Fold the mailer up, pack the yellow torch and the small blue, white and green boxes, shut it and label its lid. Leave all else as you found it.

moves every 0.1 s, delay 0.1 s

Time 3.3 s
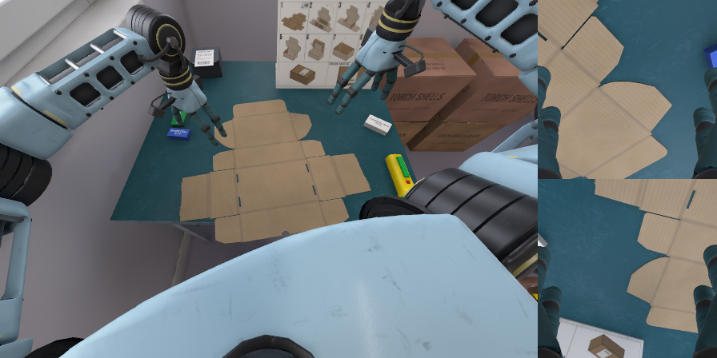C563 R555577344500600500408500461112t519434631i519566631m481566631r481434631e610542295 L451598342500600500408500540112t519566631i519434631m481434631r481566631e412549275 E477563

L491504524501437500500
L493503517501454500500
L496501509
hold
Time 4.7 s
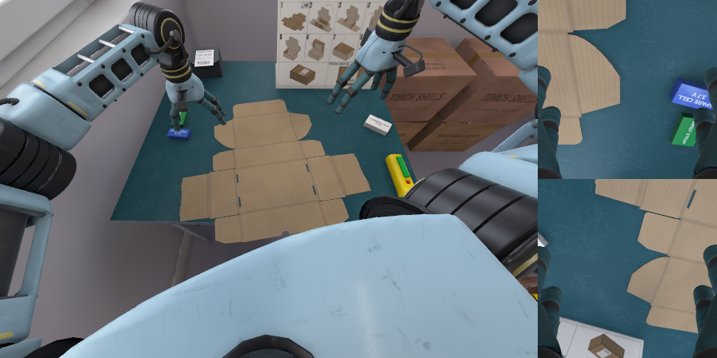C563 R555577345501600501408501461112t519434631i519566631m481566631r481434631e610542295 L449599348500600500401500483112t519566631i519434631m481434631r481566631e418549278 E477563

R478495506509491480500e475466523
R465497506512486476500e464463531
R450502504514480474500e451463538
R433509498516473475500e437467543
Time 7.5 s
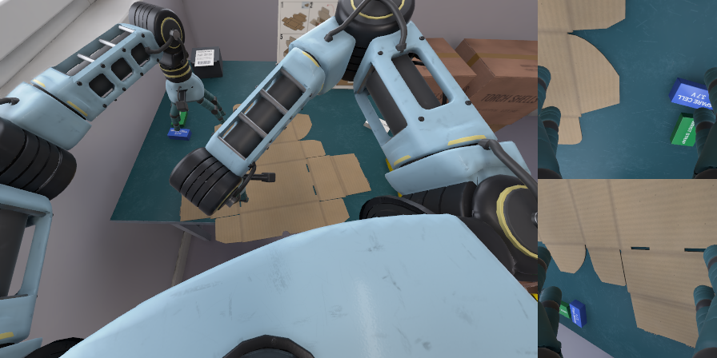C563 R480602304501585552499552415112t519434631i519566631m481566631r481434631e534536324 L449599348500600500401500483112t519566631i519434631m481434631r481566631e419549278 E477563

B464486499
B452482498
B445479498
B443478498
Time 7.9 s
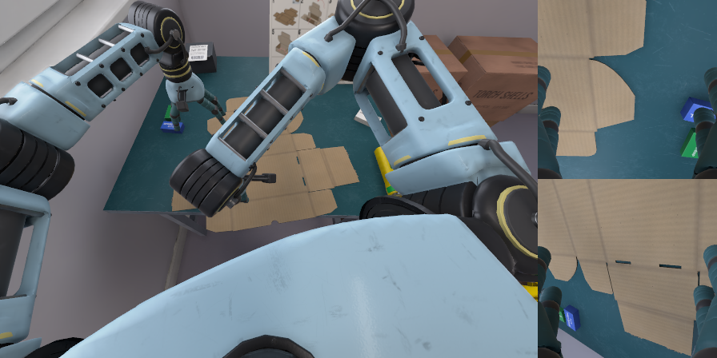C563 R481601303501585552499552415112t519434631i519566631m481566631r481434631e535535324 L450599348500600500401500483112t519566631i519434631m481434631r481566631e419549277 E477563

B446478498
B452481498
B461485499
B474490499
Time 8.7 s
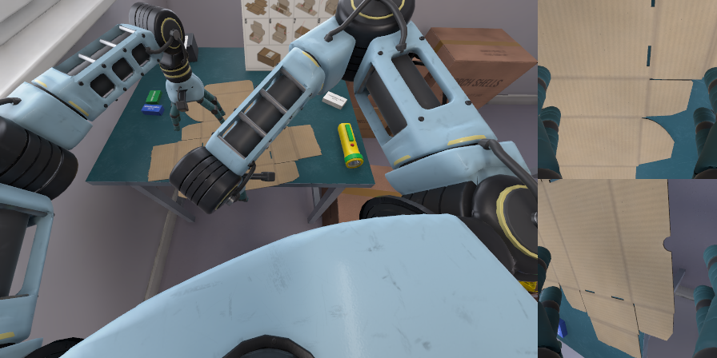C563 R480602305501585552499552415112t519434631i519566631m481566631r481434631e534536325 L449599349500600500401500483112t519566631i519434631m481434631r481566631e418549279 E477563

R502498496
hold
hold
hold
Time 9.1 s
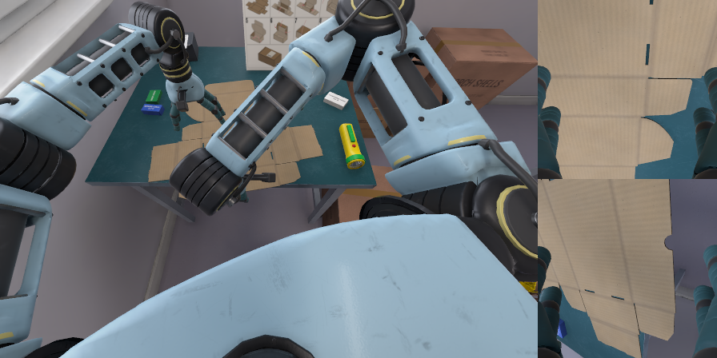C563 R480601304501585552499552415112t519434631i519566631m481566631r481434631e534536325 L449599348500600500401500483112t519566631i519434631m481434631r481566631e418549278 E477563

E502498
E516483
E537459
E554440
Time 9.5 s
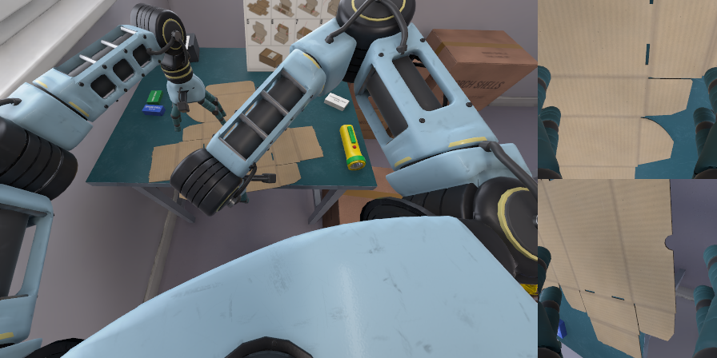C561 R482602304503585552497552415112t519434631i519566631m481566631r481434631e537536323 L452599349500600500401500486112t519566631i519434631m481434631r481566631e420549280 E479561

E554440
E538459
hold
hold
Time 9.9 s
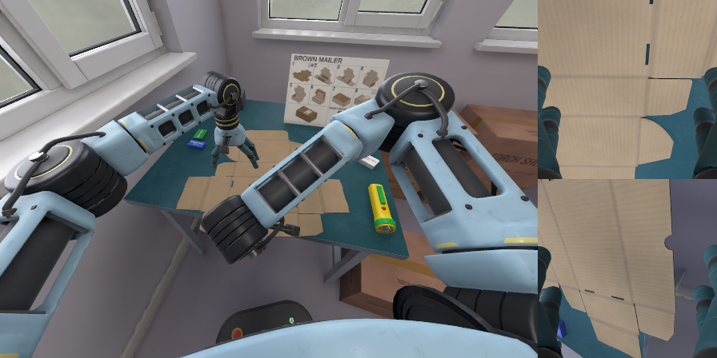C549 R496606303512585551481552417112t519434631i519566631m481566631r481434631e553540312 L475603353500600500400500505112t519566631i519434631m481434631r481566631e430553291 E489549

hold
hold
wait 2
R500502499t500508500i500492500m500492500r500508500 L500520499
R500505499t500512500i500488500m500488500r500512500 L500542499
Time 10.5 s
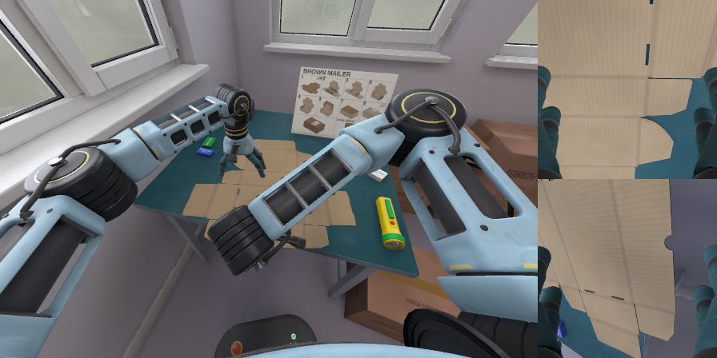C548 R498606303514585550478552417112t519434631i519566631m481566631r481434631e555541310 L479604354500600500400500507112t519566631i519434631m481434631r481566631e432554293 E491547

R500508500t500511500i500489500m500489500r500511500 L501560499
R500509500t500511499i500489499m500489499r500511499 L501565499500499500500
R501509500t500511499i500489499m500489499r500511499 L501559499
R501508500t500511494i500489496m500489496r500511496 L501550499
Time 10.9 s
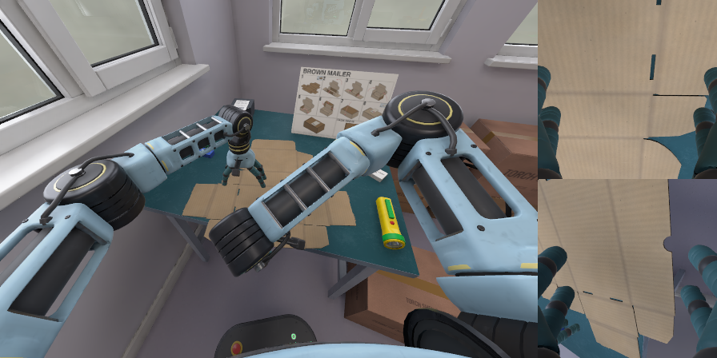C548 R498609303514585550478552417089t519448631i519553631m481553631r481447631e555542310 L479619354500600500400500507112t519566631i519434631m481434631r481566631e433561293 E491547

R501508500t500514486i500488488m500488488r500512488 L500537499
R500508500t500516483i500483482m500483482r500517482 L500525499
R500508500t500513486i500486484m500486484r500514484 L500514499
R500509501t500509491i500489489m500489489r500511489 L499512499
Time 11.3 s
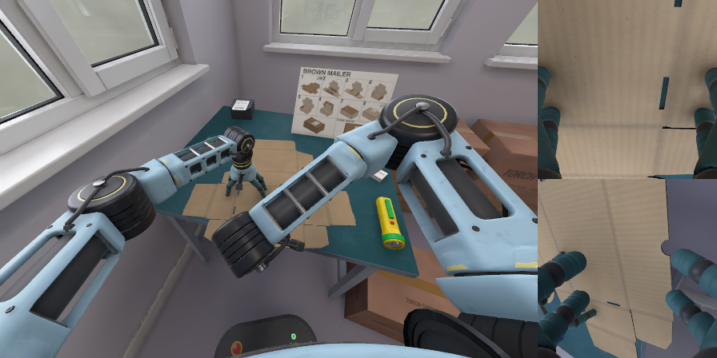C548 R498611304514585550478552418054t519466619i519537622m481537622r481463622e555543311 L479632354500600500400500506112t519567631i519434631m481434631r481567631e435567292 E491547

R500510502t500503497i500493493m500493493r500507493
R500510502t500502497i500497497m500497497r500503497 Lr500498501
R500509502t500501499i500498498m500498498r500502498 Lt500498501
R500509502t500503498i500495498m500495498r500505498
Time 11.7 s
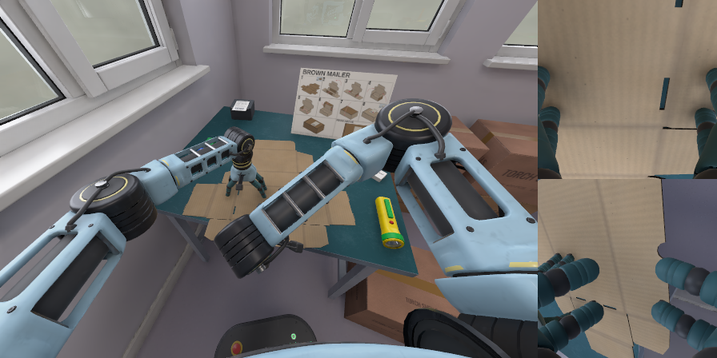C548 R498614305514585550478552418035t519475610i519525610m481525610r481475610e554545312 L479632355500600500400500506112t519567631i519433631m481434631r481567631e435567293 E491547

R500508502t500501500i500499500m500499500r500501500
R500509502 Li500501501
R500509502i500501500m500501500r500499500 Lt500497501m500501501r500497501
R500509501
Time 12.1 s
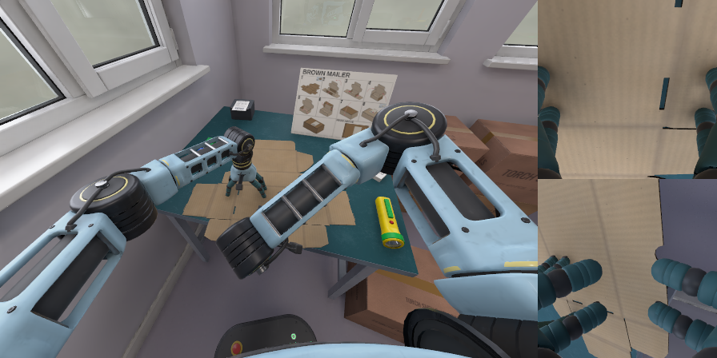C548 R498617305514585551478552418031t519476609i519523609m481523609r481477609e554546312 L479632355500600500400500506112t519567631i519433631m481433631r481567631e435567293 E491547

R500509501 Li500502501
R500509501500499500500
R500509502 Lm500502501
R500509502 Lr500497502
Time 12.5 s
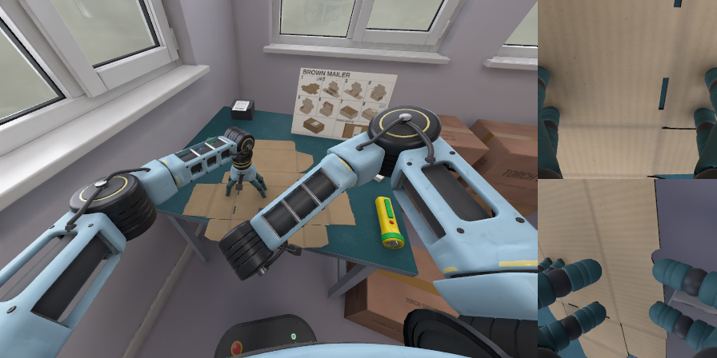C548 R498620305514585551479552418031t519476609i519524609m481524609r481476609e553548312 L479632355500600500400500506112t519566631i519433631m481433631r481566631e435567293 E491547

R501509502 Li500503501
R500509501 Lt500497502
R500509501 Lm500502501
R500509501
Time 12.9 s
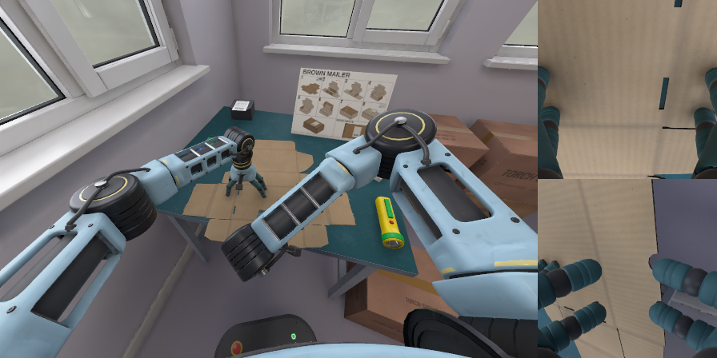C548 R498623306513585551479553418031t519476609i519524609m481524609r481476609e553550312 L479632355500600501400500506112t519567631i519433631m481433631r481567631e435567293 E491547

R500509502 Lm500502500
R500509502 Lt500496501i500503501m500503500r500496501
R500509502
R500509501
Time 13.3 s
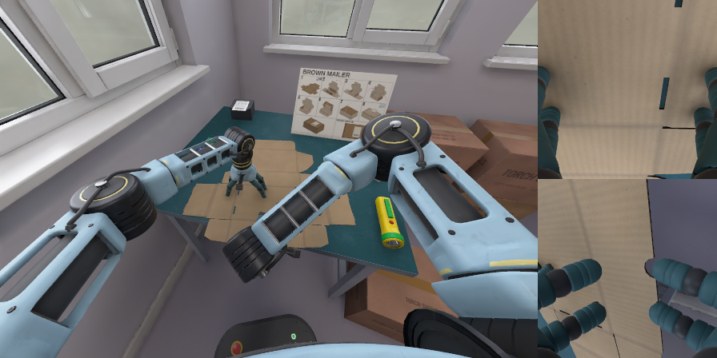C548 R498626306513585551479553418031t519476609i519524609m481524609r481476609e552551312 L479632355500600500400500506112t519567631i519433631m481434631r481567631e435567293 E491547

R500509501
R500509501
R500511502 Lm500503502
R500513502 Lt500496502i500504502r500495502
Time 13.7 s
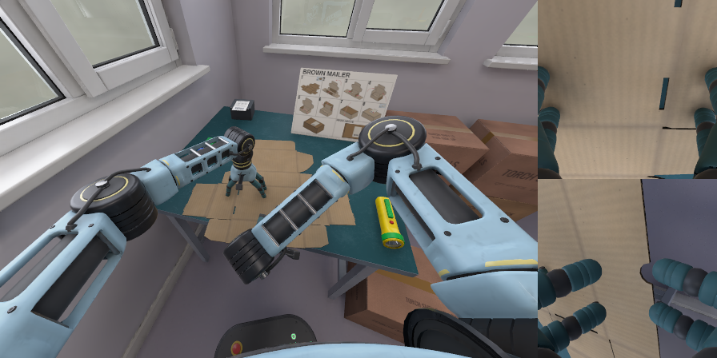C548 R498629306513585551479552417031t519476609i519524609m481524609r481476609e552552312 L479632355500600500400500506112t519567631i519433631m481434630r481567631e435567293 E491547

R500516502
R500517502
R500513502
hold
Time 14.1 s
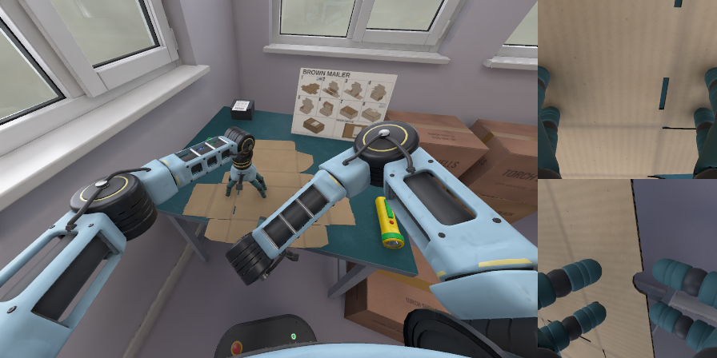C548 R498633307513585551479553417031t519476609i519524609m481524609r481476609e551555312 L479632355500600500400500506112t519567631i519433631m481433631r481566631e435567293 E491547

Lt500495502m500504502
Lt500495501i500505502
R500501500
hold
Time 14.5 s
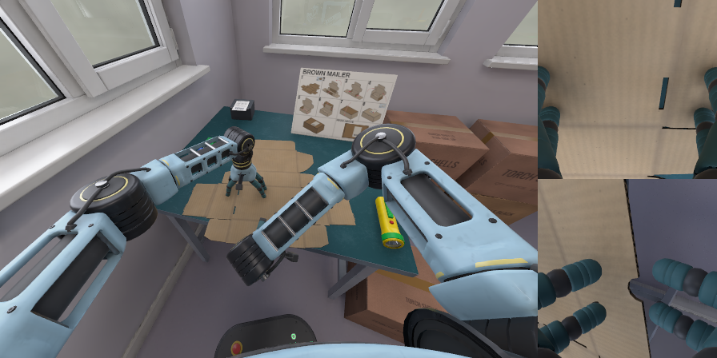C548 R498635307513585551479553418031t519476609i519524609m481524609r481476609e551556312 L479632355500600500400500506112t519566631i519433631m481433631r481566631e435567293 E491547

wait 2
R500501502
Lm500505502
Lt500495503i500506502
R500501501 Lr500495503
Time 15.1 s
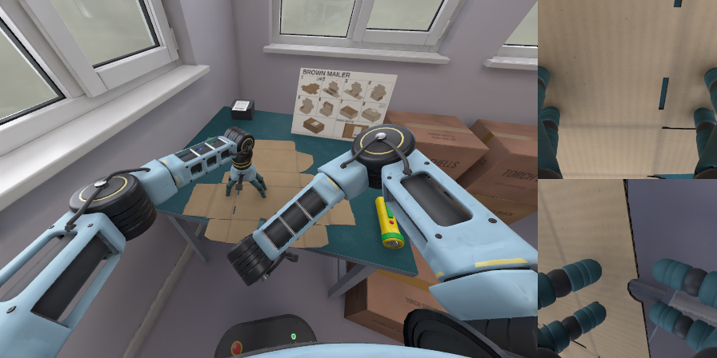C548 R498635307513585551479553417031t519476609i519524609m481524609r481476609e551556312 L479632355500600501400500506112t519566630i519433631m481433631r481566631e435567293 E491547

hold
Lt500495502
Lm500505501r500494502
hold
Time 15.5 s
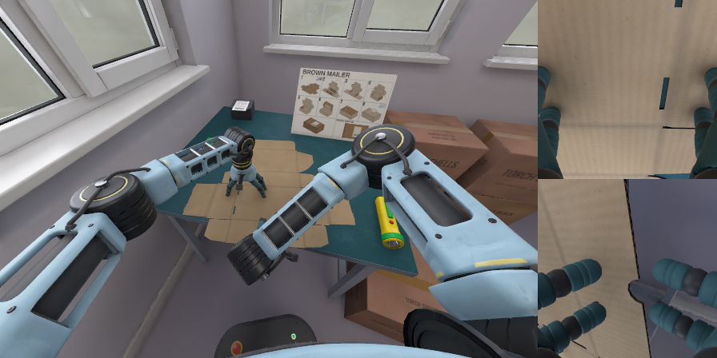C548 R498635307513585551479553417031t519476609i519524609m481524609r481476609e551556312 L479632355500600501400500506112t519567631i519434631m481434631r481567631e435567293 E491547

L499513499
hold
L499513499t500494502r500493502
hold
Lm500505502
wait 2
R500505501501500500500 L499514499m500505503
R499509503502500500500 Li500506503
R500510507e495502499
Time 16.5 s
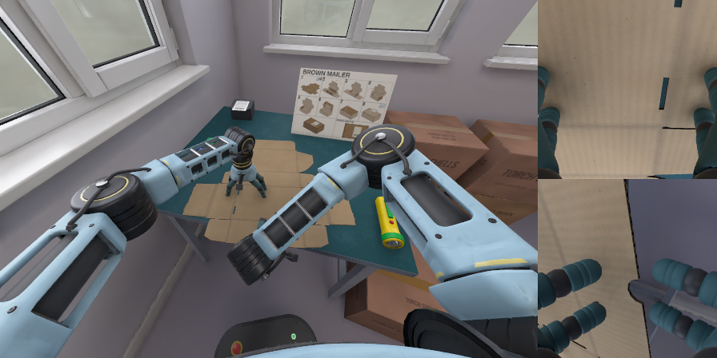C548 R498636307513585551479553418031t519476609i519524609m481524609r481476609e551556313 L479632355500600500400500506112t519566631i519433631m481433631r481566631e436567293 E491547

R500508513503500500500 Li500507503
R501504516502498500500 Lm500506502
R500500517501496500500
R499492513499493499500
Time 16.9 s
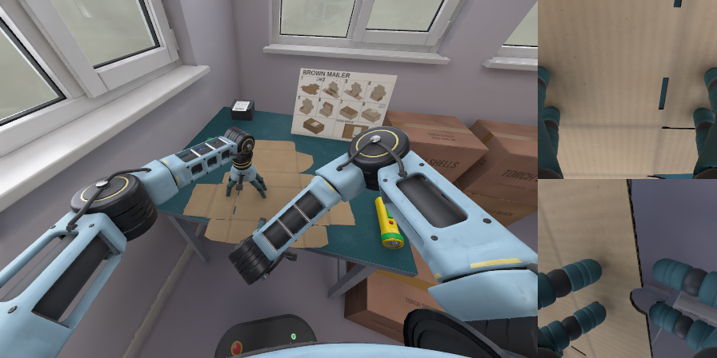C548 R498639310513583553480555419031t519476609i519524609m481524609r481476609e550557313 L479632355500600500400500506112t519566631i519433631m481433631r481566631e435567294 E491547

R498483510498490499500 Lt500494501m500506502
R498474511497487500500
R499469514495486503500
R503468519493485506500 Lt500494502
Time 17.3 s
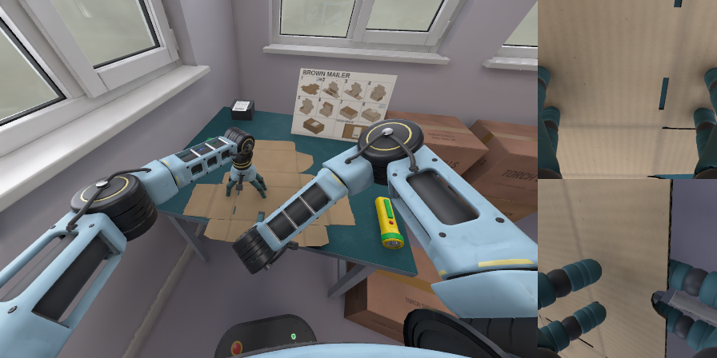C548 R498635314509584553488554417032t519476609i519525609m481525609r481476609e554553313 L479632355500600500400500506112t519566630i519433631m481434631r481566631e435567293 E491547

R509471522490485507500
R517476524489491505500 Lt500494503i500508502r500493503
R525481526487499501500e544483488
R532487528486505497500i500497498m500497498 Lt500494503
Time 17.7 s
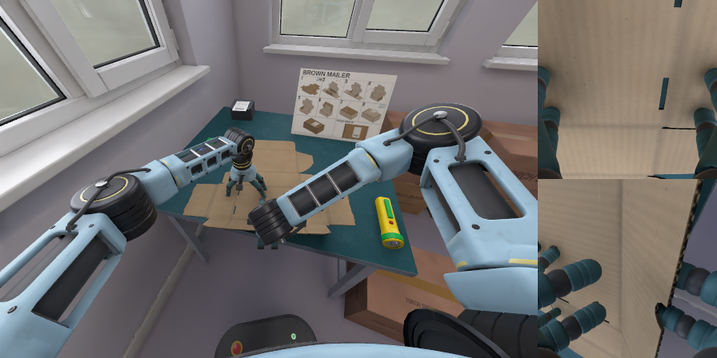C548 R500625320496589544498544410034t519476609i519526610m481526610r481476609e572544310 L479632355500600501400500506112t519566631i519434631m481434631r481567631e435567294 E491547

R536491531486507496500 Lm500506502
R539496533488506497500 Lr500492503
R539500534490503498500i500496498m500497499
R534505533 Li500507503
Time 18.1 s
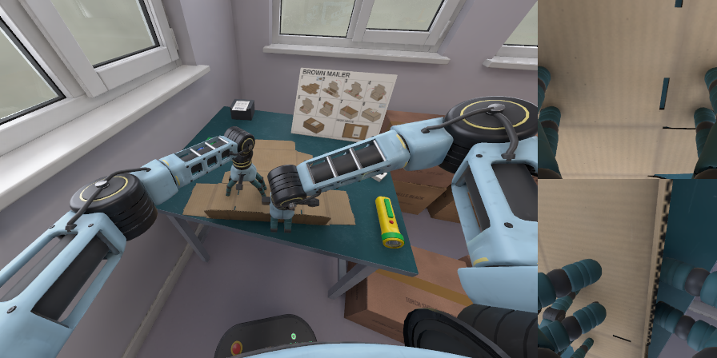C548 R510621328501594533494533406033t519476609i519525610m481525609r481476609e581542307 L479632355500600501400500506112t519566631i519434631m481434631r481567631e435567294 E491547

R527509531
R517512528
R509512522 L499514499
R503505508 Lr500492503
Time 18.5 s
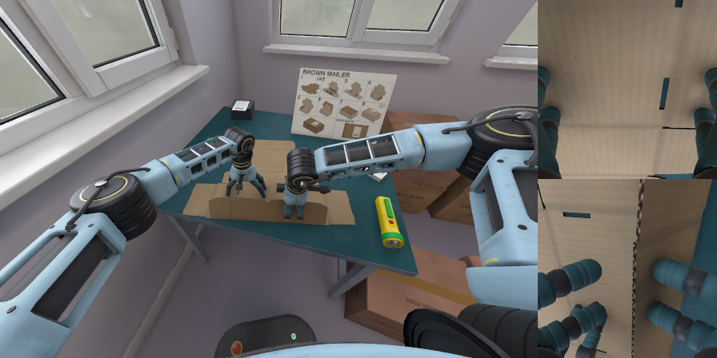C548 R519623338501596528494528404032t519476609i519524609m481523609r481476609e587544305 L479632355500600501400500506112t519566631i519434631m481434631r481567631e435567294 E491547

R496497493m500501500 Lt500493503
R482491481e489492504 Lr500491503
R467491475m500502501e474492510
R458495474502500500500e466493513
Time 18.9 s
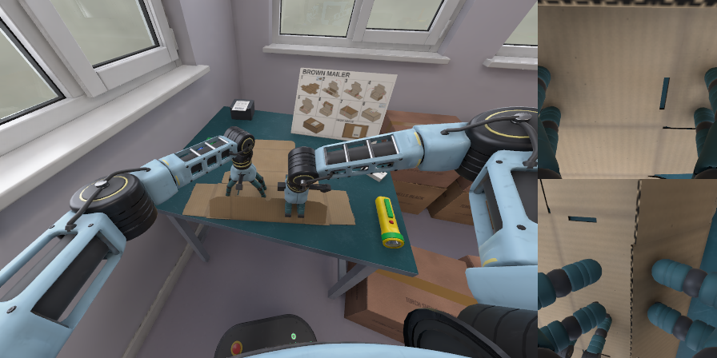C548 R518623337502596528494528404031t519476609i519523608m481523608r481476609e587544305 L479632355500600500400500506112t519567631i519434631m481434631r481567631e435567294 E491547

R457498475505499501500e463497513
R459501476508498502500e464498511
R463502478509498503500i500500501 Li500508503
R474502484507498502500 Lm500506503
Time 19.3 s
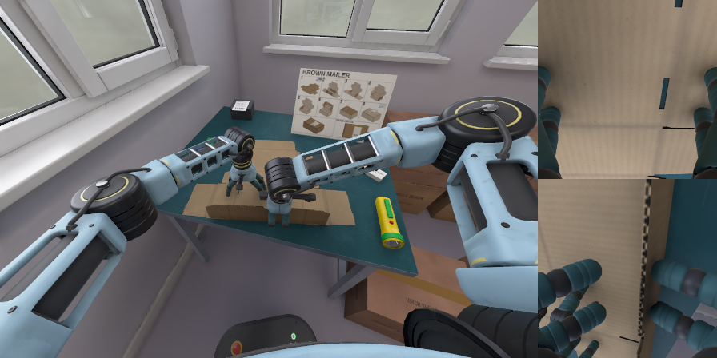C548 R506622329501595532494532406030t519476609i519523608m481524609r481476609e576542309 L479632355500600500400500506112t519566631i519434631m481434631r481566631e435567293 E491547

R485502491i500501501
R494501497
Ri500501500 Lt500493502
Lm500507502
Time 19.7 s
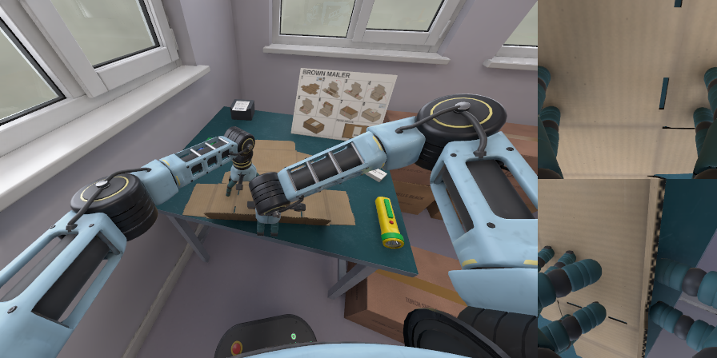C548 R499622324499592538495538408031t519476609i519523609m481524609r481476609e570542310 L479632355500600500400500506112t519566631i519434631m481434631r481566631e435567294 E491547

hold
hold
hold
R500501502
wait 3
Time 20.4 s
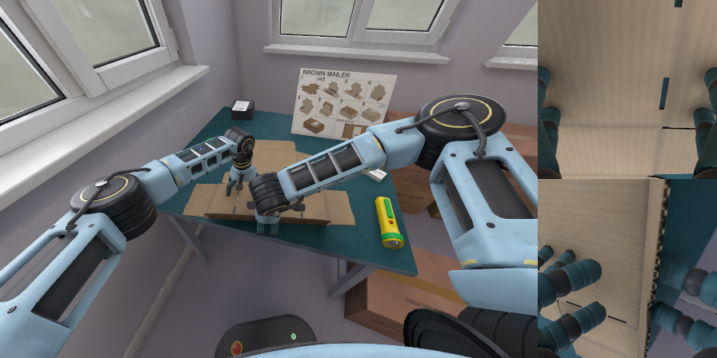C548 R499622324499592538495538408032t519476609i519524609m481524609r481476609e570542310 L479632355500600500400500506112t519566631i519434631m481434631r481566631e435567293 E491547

R499502500499500500500t500505500m500495500r500505500
R499503499498501500500 Lr500491503
R498505497t500505500m500499500r500505500 Li500508504
R498505497497501499500t500505500m500502500r500505500
R498505497497501499500t500505500m500502500r500505500
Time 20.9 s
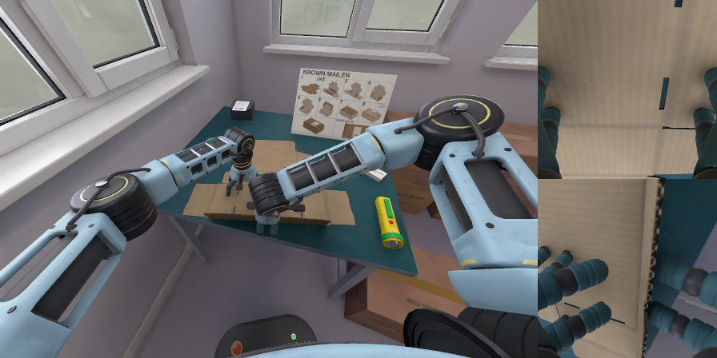C548 R499623324499593537495537407027t519481609i519524609m481521609r481480609e569543311 L479632355500600500400500506112t519566631i519434631m481434631r481566631e435567293 E491547

R498505497497501499500t500505500r500505500 L499511499t500493502i500509503
R498505497497501499500t500505500r500505500 L500498499
R498505496497501499500t500505500r500505500 L500481499
R498505496497501499500t500505500r500505500 L500463499
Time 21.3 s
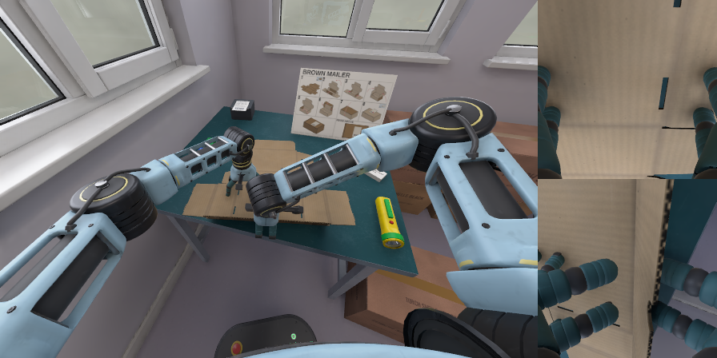C548 R498624322500594534494534406021t519487609i519524609m481523609r481486609e568544311 L479632355500600500400500506112t519565631i519434632m481434631r481566631e435567293 E491547

R499504494498501499500t500505500r500505500 L500447498t500499501i500505501m500503501r500496501
R499502494498501499500t500505500r500505500 L500439497t500505499i500496498m500496499r500505498
Rt500504500r500505500 L499441497t500506498i500493497m500495498r500507497
R500500498498500500500t500501499i500498499m500497499r500501499 L500458498m500495498
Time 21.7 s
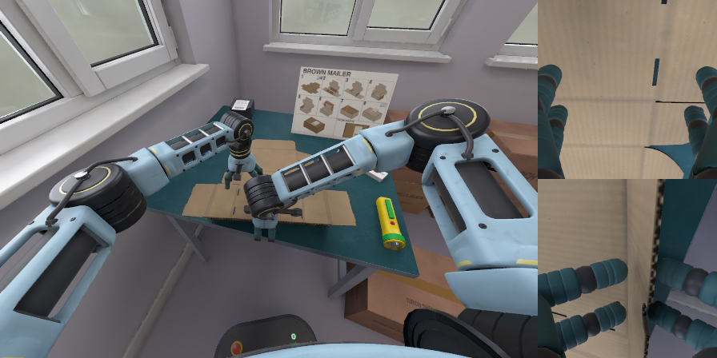C548 R498625320502595531493532405015t519493609i519524609m481523609r481492609e567544310 L479619354500600500400500506105t519562633i519441634m481439633r481559633e432561293 E491547

R500500500498500500500t500503497i500492496m500492496r500505496 L500477499r500504499
R500498500495499500500t500501500i500495500m500495500r500502500
R501496502493499500500i500496501m500496501
R503496507492496500500i500497502m500497502 Li500499500
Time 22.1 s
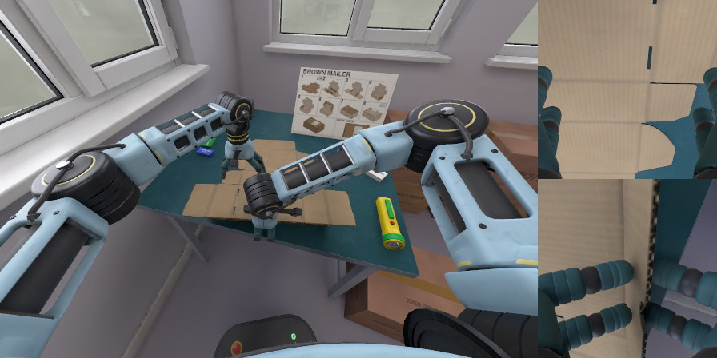C548 R498625320502596529493529404006t519497608i519519607m481518607r481496607e567544310 L479608354500600500400500506112t519566631i519435631m481434631r481566631e432556293 E491547

R505497513493494500500i500496501m500498501
R508499519494491500500i500495500m500501500
R510500524494489500500i500497500
R511500526494487500500t500503498i500496497m500494497r500504497
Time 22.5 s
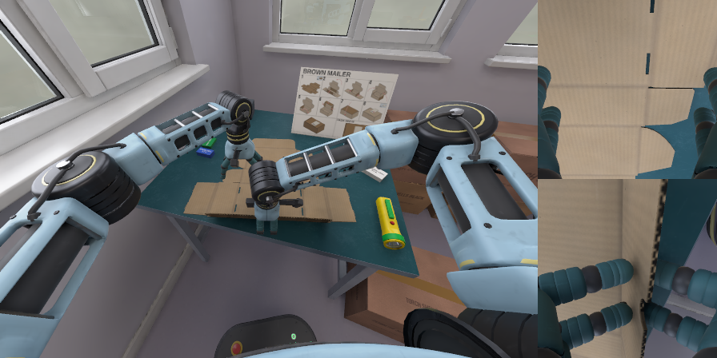C548 R499624323501598521499521402004t519496609i519516609m481516610r481496609e570545309 L479608354500600500400500506112t519566631i519434631m481434631r481566631e432556293 E491547

R511500528493486499500t500506495i500492493m500489493r500509493
R511500528493486499500t500507494i500488491m500486491r500511490
R510499527493487499500i500489492m500490493r500510491
R509499524494488500500t500503497m500491494r500510492
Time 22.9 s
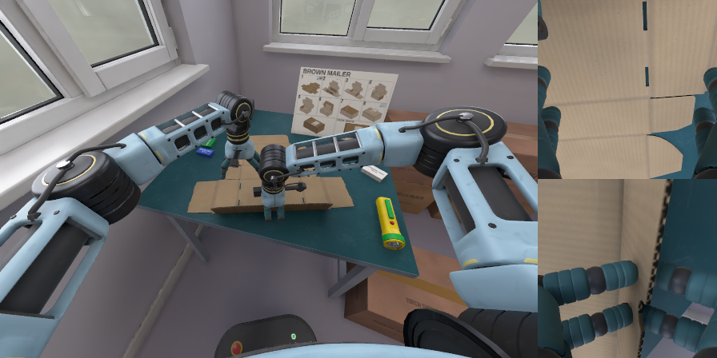C548 R502625332499599513513513402000t519500606i519514608m481512607r481497607e574547309 L479608354500600500400500506112t519566631i519434631m481434631r481566631e432556293 E491547

R508500520496490500500m500492495
R505500513497493500500
hold
L500500498i500498499
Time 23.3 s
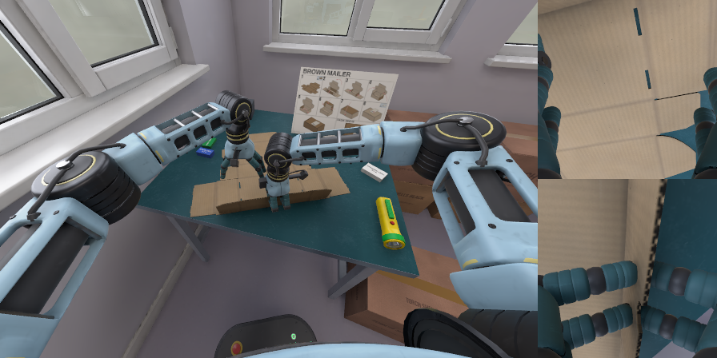C548 R505625339498600507524507403000t519500606i519514607m481511607r481498607e575548308 L479608354500600500400500506112t519566631i519436632m481434631r481566631e432556293 E491547

Li500497499
hold
Rt500504498 Li500496498
hold
Rt500503498i500493495m500494496r500508494 L499499495
Rt500501499i500498498m500498498r500503498 L494497478500497500500i500496498
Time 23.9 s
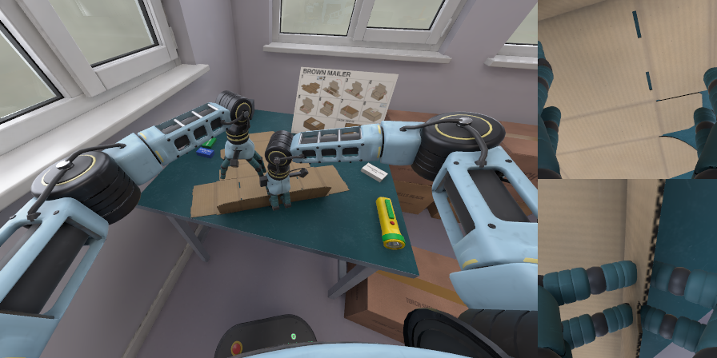C548 R505624339497600506525507404000t519500606i519513607m481512607r481498607e575549308 L479608354500600500400500506112t519566631i519436632m481434631r481566631e432556293 E491547

Rt500499500i500501500m500501500r500499500 L488494457500494500500i500495498
Rt500497500i500503500m500503500r500497500 L482493440500491500500
R500497498t500495500i500504500m500504500r500495500 L480492431500490500500i500499500
R501483495t500478501i500514504m500515504r500482500 L479492429499489500500i500502501
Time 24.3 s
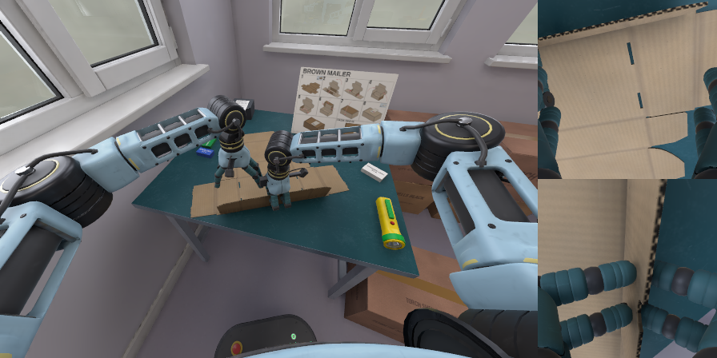C548 R505624339498600506526507404002t519497606i519516608m481514607r481496608e575548308 L475606341500600501400500500112t519566631i519432630m481434631r481566631e421556290 E491547

R502465492t500481502i500513505r500480501e504480496 L480492428499489500500
R502447492t500485502i500509504m500510504r500485501e506474494 L480491429498489500500
R501441493m500503501 L481492432498490500500
R500454496500500499500i500500499m500498498 L485494450498493501500
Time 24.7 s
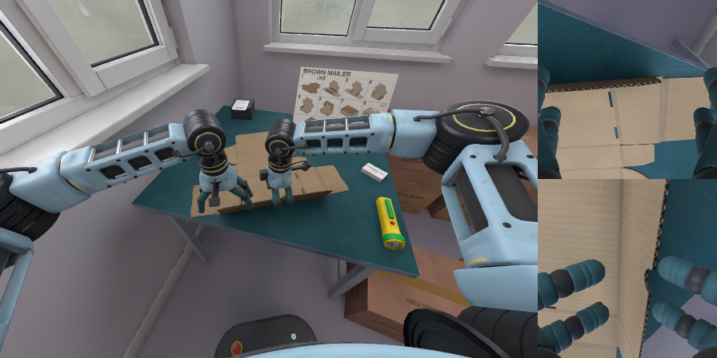C548 R506611337497600507526507404035t519477609i519528613m481527612r481477609e578541307 L469603317501600502401501487112t519566631i519433631m481434631r481566631e401556281 E491547

R500473497i500498497 L491497471498496501500
Ri500496496
hold
Ri500498499
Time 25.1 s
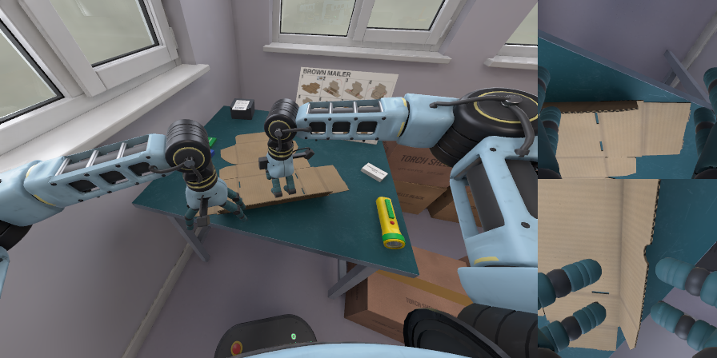C548 R506604337498600507526507404033t519476609i519525610m481525609r481476609e578539306 L466603310500600501401500483112t519566631i519433631m481434631r481566631e397556278 E491547

hold
hold
hold
R501499498 L500499499
hold
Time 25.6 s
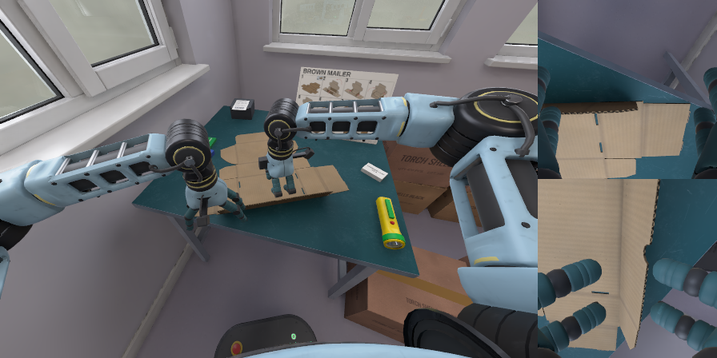C548 R506604337498600506526507404032t519476609i519524609m481525609r481476609e578539306 L466603310500600500401500483112t519566631i519433631m481434631r481566631e397556278 E491547

hold
R500499498
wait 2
R500499499
B502499500
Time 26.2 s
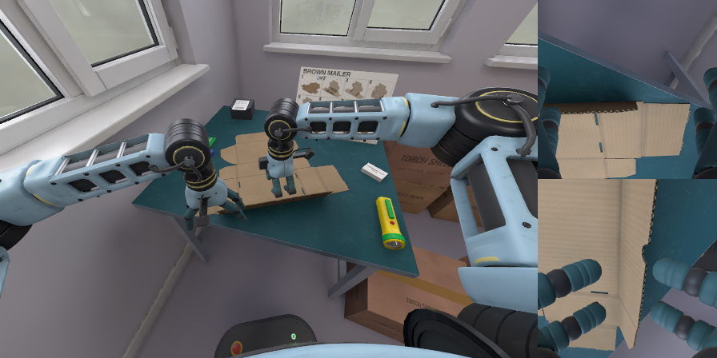C548 R506604336498600506526507404032t519476609i519524609m481525609r481476609e578539306 L466602310500600500401500483112t519566631i519433631m481434631r481566631e397556278 E491547

B509496501
B522490504
B535484506
B544480507
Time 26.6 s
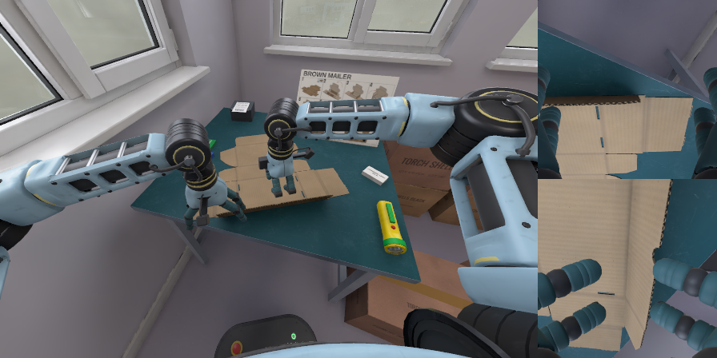C548 R506604338499600507526507404032t519476609i519524609m481525609r481476609e578539306 L466602311500600501401500483112t519566631i519433631m481434631r481566631e398556279 E491547

L502501502 B547479507
B545480507
B538483506
B526488504
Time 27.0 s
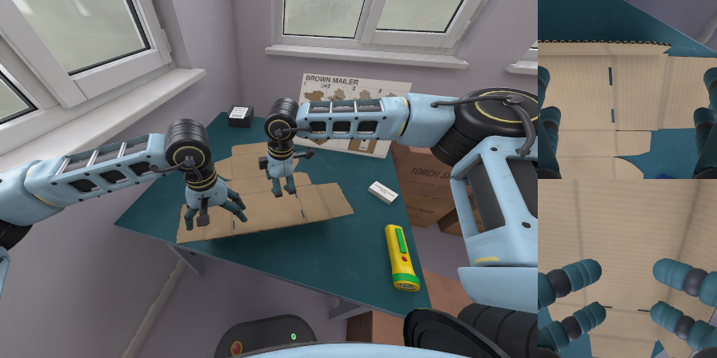C548 R506604336498600506526506404032t519476609i519524609m481525609r481476609e577539303 L466603309500600500401500483112t519566631i519433631m481434631r481566631e397556275 E491547

B512494502
hold
hold
hold
